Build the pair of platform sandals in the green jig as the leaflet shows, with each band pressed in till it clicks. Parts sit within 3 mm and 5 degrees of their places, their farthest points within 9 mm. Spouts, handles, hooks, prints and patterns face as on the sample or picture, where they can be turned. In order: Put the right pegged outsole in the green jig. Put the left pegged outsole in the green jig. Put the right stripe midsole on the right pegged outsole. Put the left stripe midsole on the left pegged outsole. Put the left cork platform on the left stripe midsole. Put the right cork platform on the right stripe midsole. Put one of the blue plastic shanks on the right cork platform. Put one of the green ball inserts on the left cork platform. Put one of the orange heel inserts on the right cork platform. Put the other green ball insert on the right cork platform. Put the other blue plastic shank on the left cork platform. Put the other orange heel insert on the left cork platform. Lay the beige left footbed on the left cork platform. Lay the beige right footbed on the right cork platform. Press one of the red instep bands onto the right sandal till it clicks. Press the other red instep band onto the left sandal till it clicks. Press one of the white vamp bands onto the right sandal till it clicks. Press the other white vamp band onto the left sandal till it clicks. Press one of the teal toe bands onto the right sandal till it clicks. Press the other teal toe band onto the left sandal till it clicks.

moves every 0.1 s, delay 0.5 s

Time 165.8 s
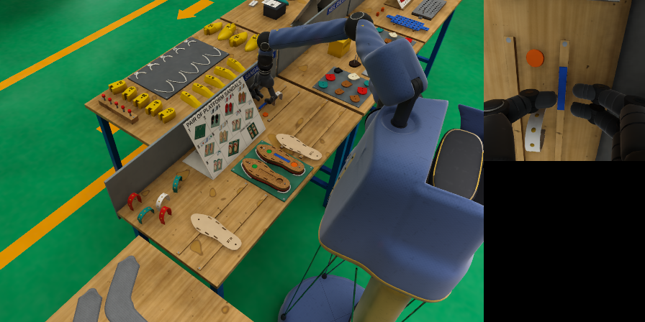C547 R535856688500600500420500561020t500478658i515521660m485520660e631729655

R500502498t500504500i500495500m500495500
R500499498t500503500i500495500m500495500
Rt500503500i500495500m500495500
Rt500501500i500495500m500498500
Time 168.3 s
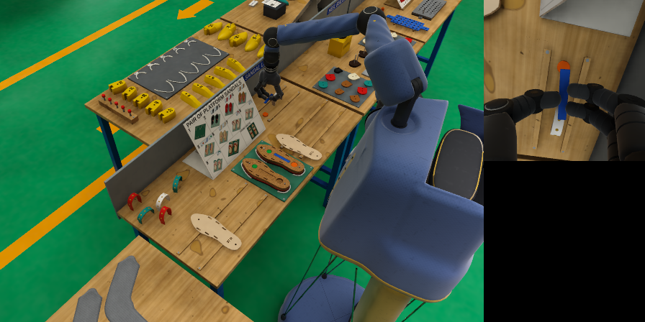C547 R542843674500600501412499547007t500484659i515513660m485513660e644723655

R497500448499482500500
R496500448499482500500
R494500448499482500500
R492500448499482500500e474500501
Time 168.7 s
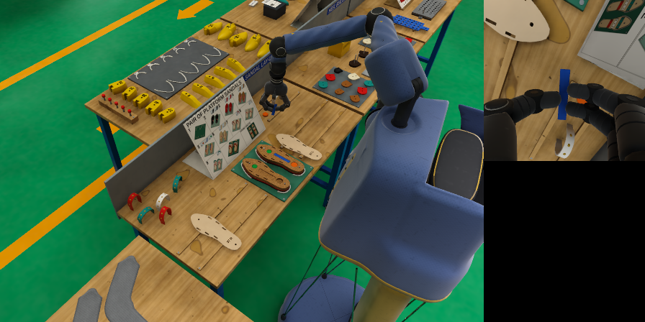C547 R547843652500600501402499521007t500484659i515513660m485513660e650724655

R492501448500482500500
R492500448500482500500
R493501448499482500500
R493500449499482500500e464501497
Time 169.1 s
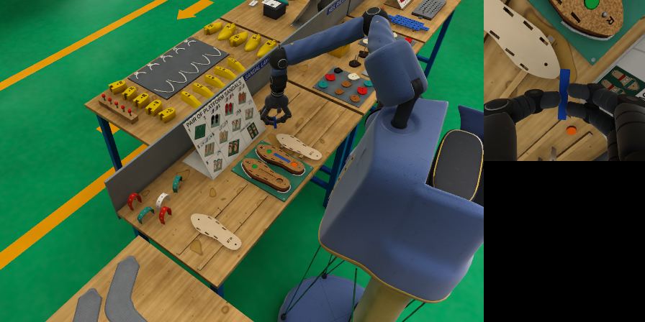C547 R546844629500600501400500493007t500484659i515513660m485513660e644724655

R493500448499482500500e459499495
R492500448500482500500e453492494
R492500448500482500500e450491491
R493501450499483500500e453497490
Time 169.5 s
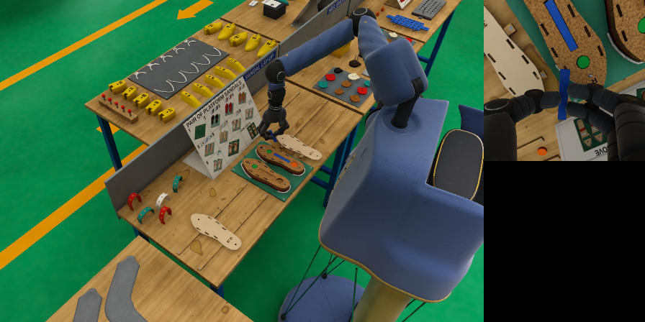C547 R542845606500600501406500466007t500484659i515513660m485513660e631725655

R493504452499484500500e457505489
R495509461500486500500
R496514471500490500500
R498516483499494500500
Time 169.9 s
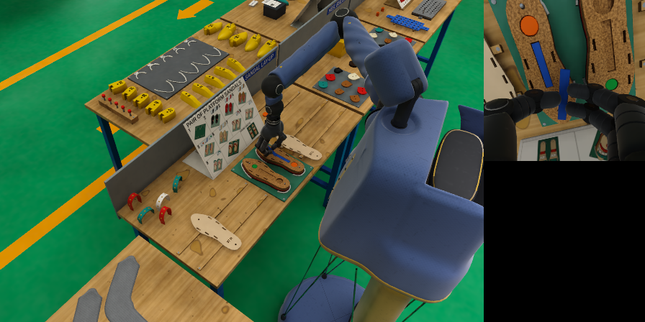C547 R538846584499600501419500441007t500484659i515513660m485513660e610723653

R500512494
R501506498
hold
hold
